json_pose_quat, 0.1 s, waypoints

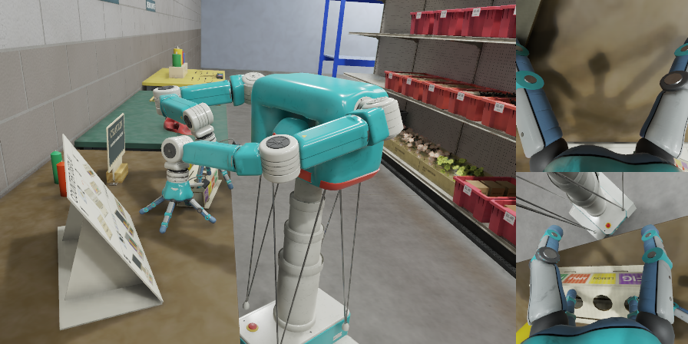R 312 -98 69, -31 8 -95, 94 -8 -32, 126, tips 0 -72 123, 73 0 123, 0 73 123, -73 0 123. L 499 -27 -3, 7 6 -100, -67 74 0, 126, tips 0 105 99, 105 0 99, 0 -104 100, -104 0 100. Base. Camera 949 862 523, -60 -72 -35, -78 62 5
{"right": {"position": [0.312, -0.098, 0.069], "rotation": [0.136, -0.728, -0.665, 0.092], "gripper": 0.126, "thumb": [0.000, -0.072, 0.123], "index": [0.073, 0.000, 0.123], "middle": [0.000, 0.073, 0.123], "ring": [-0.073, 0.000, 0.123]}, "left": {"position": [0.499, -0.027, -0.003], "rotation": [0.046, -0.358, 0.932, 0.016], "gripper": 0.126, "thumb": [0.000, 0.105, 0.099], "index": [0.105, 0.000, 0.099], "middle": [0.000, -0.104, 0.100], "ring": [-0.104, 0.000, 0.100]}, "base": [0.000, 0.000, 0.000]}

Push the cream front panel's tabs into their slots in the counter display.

{"right": {"position": [0.311, -0.097, 0.067], "rotation": [0.138, -0.728, -0.666, 0.090], "gripper": 0.117, "thumb": [0.000, -0.073, 0.123], "index": [0.073, 0.000, 0.124], "middle": [0.000, 0.067, 0.125], "ring": [-0.074, 0.000, 0.122]}, "left": {"position": [0.502, -0.022, -0.018], "rotation": [0.086, -0.365, 0.926, 0.041], "index": [0.075, 0.000, 0.122], "middle": [0.000, -0.105, 0.099], "ring": [-0.105, 0.000, 0.099]}, "base": [0.000, 0.000, 0.001]}
